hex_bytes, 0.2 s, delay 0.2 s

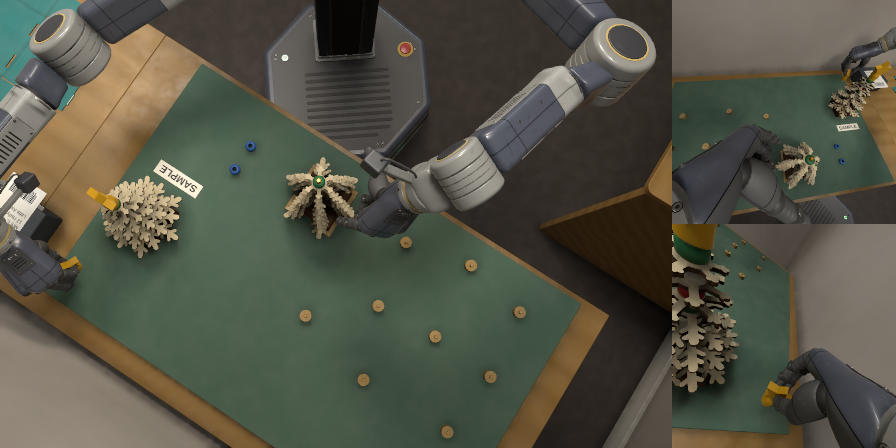R -484 1073 54, 0 100 0, 63 0 -78, 6, tips 15 37 124, 23 58 125, 8 57 125, -10 42 56, -22 41 51. L 29 902 164, -34 77 54, 36 -42 83, 72, tips 15 13 123, 15 -106 124, 6 -44 74, -10 -40 67, -21 -39 59. Base. Camera 1173, 0 99 12, 100 0 0

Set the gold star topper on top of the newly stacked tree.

8037FB7CE800800800FFF80080080080080080080080080080080080080080080081480D7DC8008008003F7800800800800800800800800800800800800800800800800800800
